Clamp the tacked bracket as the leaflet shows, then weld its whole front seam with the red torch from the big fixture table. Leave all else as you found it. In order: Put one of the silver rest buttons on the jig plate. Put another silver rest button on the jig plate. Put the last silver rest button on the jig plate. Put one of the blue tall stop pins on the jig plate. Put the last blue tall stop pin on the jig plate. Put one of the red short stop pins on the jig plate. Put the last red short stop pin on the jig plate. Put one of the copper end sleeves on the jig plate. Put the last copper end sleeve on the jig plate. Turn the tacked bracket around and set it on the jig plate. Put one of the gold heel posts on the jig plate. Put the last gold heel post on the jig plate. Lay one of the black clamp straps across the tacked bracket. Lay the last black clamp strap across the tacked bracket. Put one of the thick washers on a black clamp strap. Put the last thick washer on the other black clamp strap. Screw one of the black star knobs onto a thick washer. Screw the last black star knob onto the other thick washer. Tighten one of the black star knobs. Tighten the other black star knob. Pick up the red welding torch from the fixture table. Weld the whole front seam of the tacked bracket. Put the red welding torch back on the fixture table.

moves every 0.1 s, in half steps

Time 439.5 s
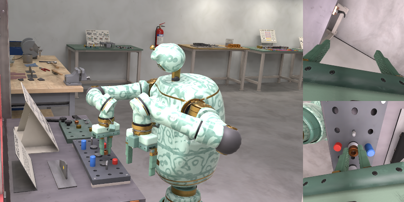C515 R460660629500600500420500441022e437613701 L498637549500600500566500425110e565603536

R523514447e523510447
R509506478
hold
hold
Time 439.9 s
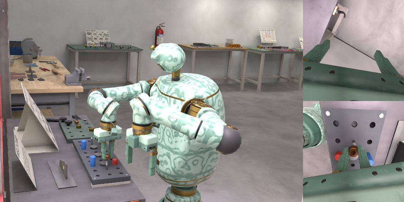C515 R461661625500600499420499441022e440614694 L498637549500600500566500425110e566603536

R500500500
R500504498
R502512498
R502516498
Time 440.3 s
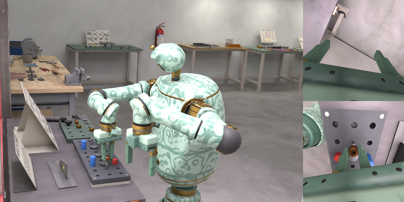C515 R461663624500600499420499441022e440615694 L498637549500600500566500425110e566603536

R500518500
R500524500
R500534500
R500540500
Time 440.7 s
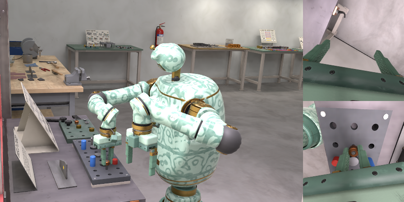C515 R461669624500600499420499441021e441618694 L498637549500600500566500425110e566603536

R500540500
R502532500
hold
hold
hold
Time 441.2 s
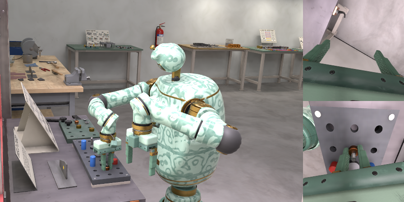C515 R461674624500600499420499441021e441622695 L498637549500600500566500425110e566603536

R500502500502500500515
hold
hold
hold
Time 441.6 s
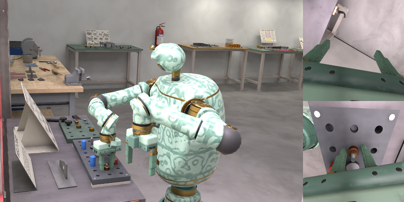C515 R461675624500600500420499441036e441622694 L498637549500600500566500425110e566603536

R500486500
R500458502
R491436524498506500500e485468520
R476430561500514500500e471468555
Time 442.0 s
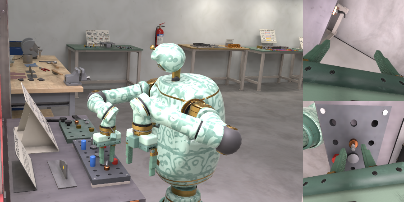C515 R460665628499600499418499443036e440618696 L498637548500600500566500425110e566603536

R462442591500520500500e466474585
R457466607500522500500e469486605
R455486615502522500500e477498617
R453496617502522500500
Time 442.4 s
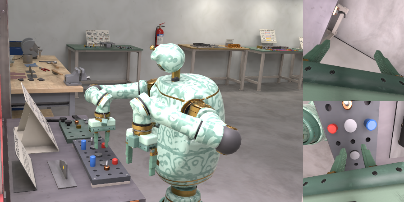C515 R451659650499600499410498456036e433615717 L498637549500600500566500425110e566603536

R451500619502524500500
R453500619502524498500
R453500617502522498500
R453500617502522500500
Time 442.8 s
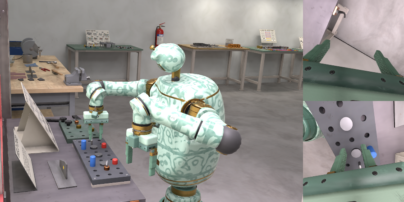C515 R440659675499600499404499472036e435614744 L498637549500600500566500425110e566603536

R453502617502524500500e537500613
R453506619502524500500
R453508619502524500500
R453508617502522500500
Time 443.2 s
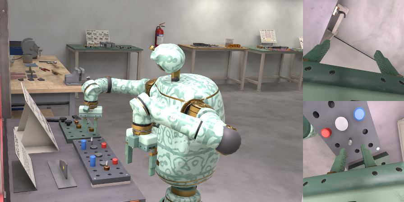C515 R430660700499600499401499489036e445614768 L498637549500600500566500425110e565603536

R453508617502522500500
R453508617502524500500
R453508617502524500500
R453508615502522500500
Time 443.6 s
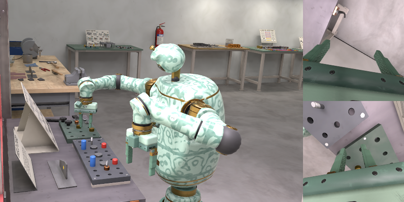C515 R421662724499600499400499506036e458612785 L498637549500600500566500425110e565603536

R453508615502522500500
R453510617502524502500
R453510617502524502500
R451508617502522502500
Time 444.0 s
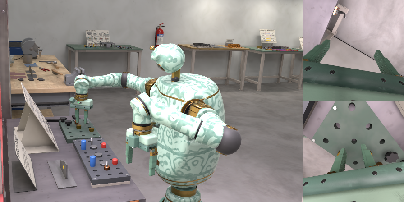C515 R411664749499600500403499523036e468610792 L498637549500600500566500425110e565603536

R453508613500522500500
R451508615500524500500
R459514603502522502500
R468522583502516502500
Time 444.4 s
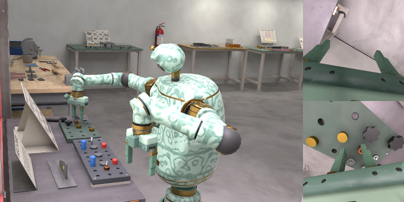C515 R401667772499600500407499538036e471610794 L498637549500600500566500425110e565603536

R479520551502510502500
R491510520
hold
R500498500
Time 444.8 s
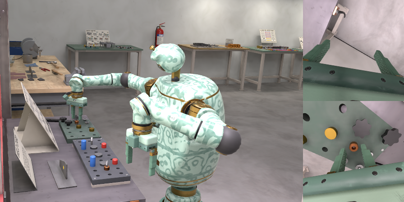C515 R400669777499600500409499541036e471610794 L498637549500600500566500425110e565603536

hold
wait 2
R500508498
R500518498498500498500
R502526500
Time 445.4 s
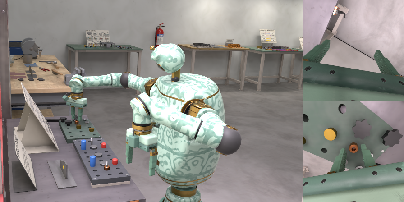C515 R399670776499600500409499541036e470611793 L498637549500600500566500425110e565603536

R502528500
R500518500
R500506500500500502464
hold
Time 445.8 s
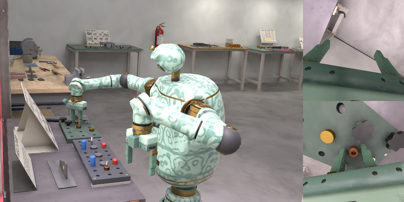C515 R399675776499600500409500541035e470611793 L498637549500600500566500425110e565603536

hold
hold
R500496500
R500482500
R502466496
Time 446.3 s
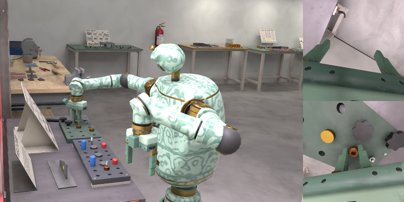C515 R399673776499600500409499541023e470611793 L498637549500600500566500425110e565603536

R513454472500498500500
R527450445500494498500
R536462419500492498500
R543478401500490498500
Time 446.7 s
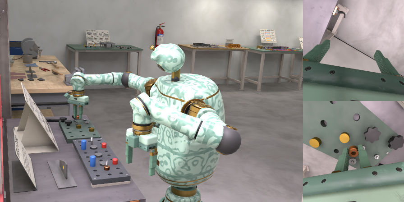C515 R404664766499600500407499537023e471609794 L498637549500600500566500425110e565603536

R547488393498490500500
R547490393498490500500
R547492393498490498500e472498483
R547492391500490498500e463502475
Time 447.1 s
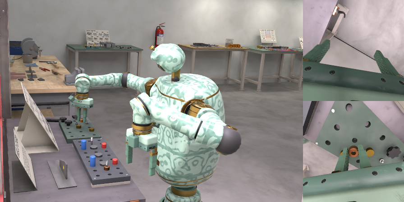C515 R414662743499600500405499530023e468610792 L498637549500600500566500425110e565603536

R547492391500490500500
R549494393498490498500
R547492393498490498500
R547492393500490500500
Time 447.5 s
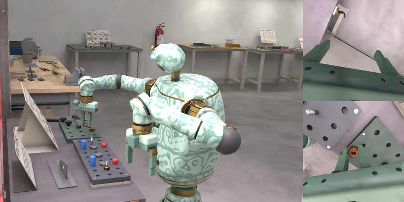C515 R423660720499600500403499523023e458612784 L498637549500600500566500425110e565603536

R547496393500490500500
R545498395498490500500
R538506415498492500500
R528512439498494500500
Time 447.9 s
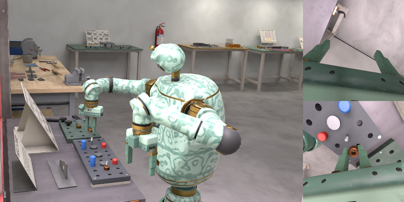C515 R432660699498600500401498517023e446614770 L498637549500600500566500425110e565603536

R515510470
hold
hold
hold
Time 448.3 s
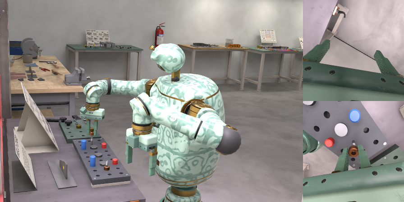C515 R434662695499600499401499515023e444616767 L498637549500600500566500425110e565603536

R500508498
R500516498
R500520500
R500520500
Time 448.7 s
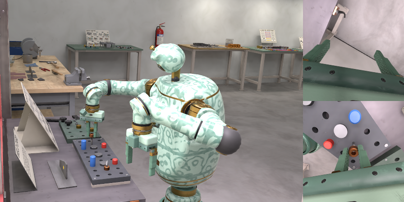C515 R434664694499600499401499515023e444617767 L498637549500600500566500425110e565603536

R500528500
R500536500
R500540500
R500536500
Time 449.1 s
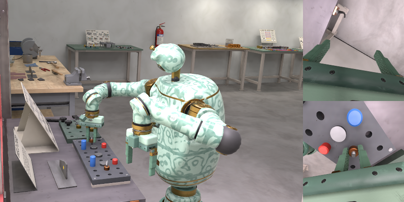C515 R434672694499600499401499515023e445621767 L498637549500600500566500425110e565603536

R500522500
hold
hold
R500502500500500500513
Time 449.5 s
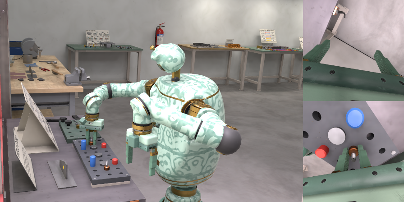C515 R434674694499600499401499515023e445622767 L498637549500600500566500425110e565603536

hold
hold
hold
R500484500
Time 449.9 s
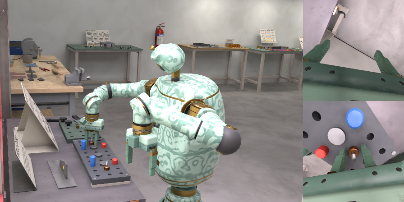C515 R434675694499600499401499515036e445622766 L498637549500600500566500425110e565603536

R500458498
R495436476500494500494
R486428442500484500500
R476442411500476498500
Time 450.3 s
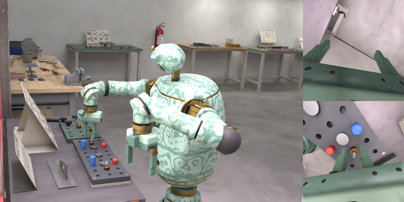C515 R431661686499600499400499508030e441617761 L498637549500600500566500425110e565603536

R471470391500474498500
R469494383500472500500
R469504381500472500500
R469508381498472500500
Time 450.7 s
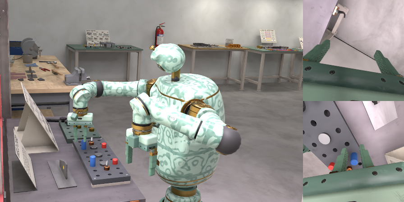C515 R425660661501600500401501487030e433613736 L498637549500600500566500425110e565603536

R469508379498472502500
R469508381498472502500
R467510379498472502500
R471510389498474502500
